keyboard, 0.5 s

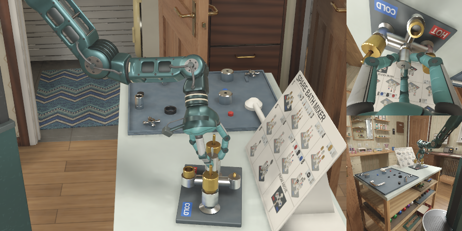R 96 831 1272, 28 96 -5, 27 -3 96, 30, tips 0 -23 153, 20 12 152, -20 11 152. Base. Camera 956, 0 48 88, 100 1 0

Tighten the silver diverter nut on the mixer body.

> d1 i16 e56 l3 x16 index -2 -1 -2 middle 3 -2 -2
